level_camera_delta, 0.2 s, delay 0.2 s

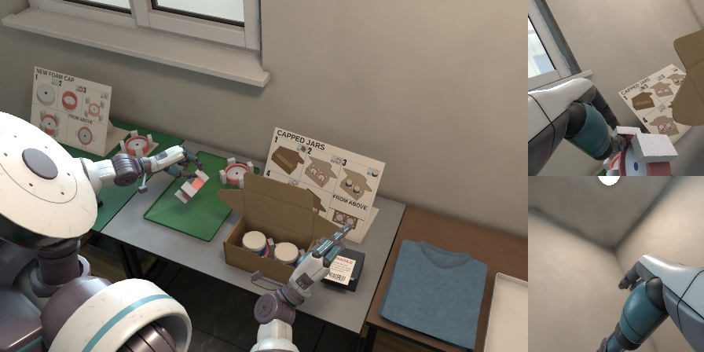R 159 1001 846, 60 -13 79, 35 -84 -41, 80, tips 22 -12 152, 22 122 155, 8 54 93. L -266 1163 1291, 60 75 27, -62 65 -43, 2, tips 22 -42 153, 24 -74 155, 9 -55 83. Base. Camera 1376, -2 68 73, 100 2 0

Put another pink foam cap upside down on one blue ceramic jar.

R419535552478458475501t500500500i500505498m500500500 L523468416466504468498t500497499i501504499m500500500 B500500500
